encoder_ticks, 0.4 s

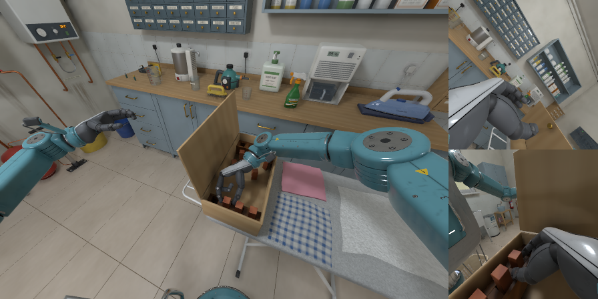R joints 92 10 -121 62 -11 69 130, 380 21 954, -77 6 -63, 7 100 2, 13, tips 15 27 124, 16 68 125, 6 43 73. L joints 24 58 -6 78 150 -60 9, 509 356 1147, -3 -99 13, -100 3 0, 47, tips 15 -16 124, 21 -78 126, 4 -78 125. Torso joints 336. Base. Head 6 43. Camera 141 8 1397, 73 7 -68, 10 -99 0
3090,2159,671,2757,1926,2828,3526,13,15,27,124,16,68,125,6,43,73,2326,2705,1976,2939,3754,1360,2150,47,15,-16,124,21,-78,126,4,-78,125,336,0,0,2048,2114,2538

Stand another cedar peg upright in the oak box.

3098,2156,676,2725,1930,2859,3531,14,15,27,124,15,67,125,6,44,75,2326,2705,1977,2939,3754,1360,2150,47,16,-16,124,21,-78,125,4,-77,125,336,0,0,2048,2113,2538
